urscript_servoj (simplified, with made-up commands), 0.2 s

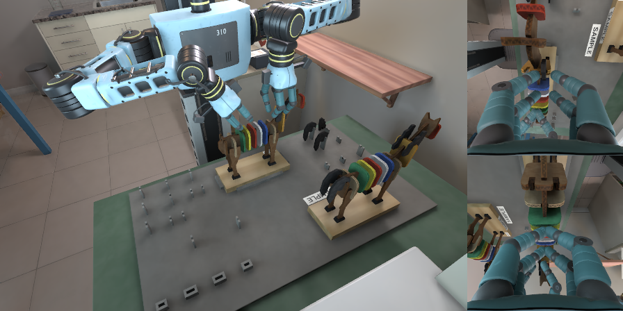R joints 87 46 -78 116 104 -70 -112, 412 -25 1025, -1 53 -85, -100 -1 0, 0, tips 18 -3 129, 19 6 129, -19 4 130, -19 -5 129. L joints 109 29 -93 100 -71 94 72, 429 70 1048, -4 1 -100, 100 3 -4, 15, tips 19 16 131, 19 -15 131, -19 -14 131, -19 14 131. Torso joints 677. Base. Camera 922 -252 1419, -69 25 -68, 40 91 -7
right: servoj([1.5141, 0.7974, -1.3565, 2.0173, 1.8081, -1.2256, -1.9479])
right: rq_move(255)
right: set_thumb([0.018, -0.003, 0.129])
right: set_index([0.019, 0.006, 0.129])
right: set_middle([-0.019, 0.004, 0.130])
right: set_ring([-0.019, -0.005, 0.129])
left: servoj([1.8971, 0.5068, -1.6292, 1.7416, -1.2390, 1.6478, 1.2650])
left: rq_move(221)
left: set_thumb([0.019, 0.016, 0.131])
left: set_index([0.019, -0.015, 0.131])
left: set_middle([-0.019, -0.014, 0.131])
left: set_ring([-0.019, 0.014, 0.131])
set_torso([0.677])
set_base([0.000, 0.000, 0.0000])

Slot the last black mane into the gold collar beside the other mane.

right: servoj([1.5055, 0.7994, -1.3619, 2.0179, 1.8012, -1.2179, -1.9537])
right: set_thumb([0.018, 0.026, 0.109])
right: set_index([0.019, -0.035, 0.094])
right: set_middle([-0.019, -0.035, 0.093])
right: set_ring([-0.019, 0.035, 0.094])
left: servoj([1.9084, 0.5050, -1.6201, 1.7307, -1.2266, 1.6633, 1.2600])
left: rq_move(215)
left: set_thumb([0.019, 0.018, 0.131])
left: set_index([0.019, -0.018, 0.131])
left: set_middle([-0.019, -0.018, 0.131])
left: set_ring([-0.019, 0.018, 0.131])
set_base([0.000, 0.000, 0.0001])
